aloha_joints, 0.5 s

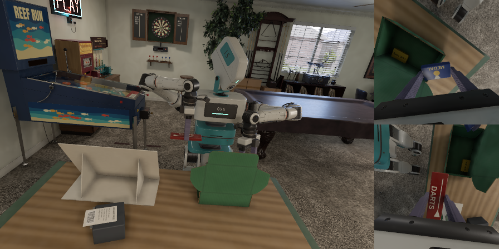R joints 134 44 -110 102 -58 96 -35, 412 -211 1091, 0 0 -100, 100 0 0, 49. L joints 108 24 -98 92 -83 90 -73, 499 102 980, 14 9 -99, -65 76 -2, 89. Torso joints 325. Base. Camera 1369 -259 1548, -92 4 -38, 1 100 9
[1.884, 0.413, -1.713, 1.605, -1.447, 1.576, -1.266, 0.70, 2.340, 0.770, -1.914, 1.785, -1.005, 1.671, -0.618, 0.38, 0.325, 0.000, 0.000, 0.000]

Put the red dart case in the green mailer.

[1.833, 0.345, -1.697, 1.538, -1.571, 1.463, -1.814, 0.62, 2.340, 0.770, -1.913, 1.784, -1.004, 1.672, -0.618, 0.31, 0.325, 0.000, 0.000, 0.000]
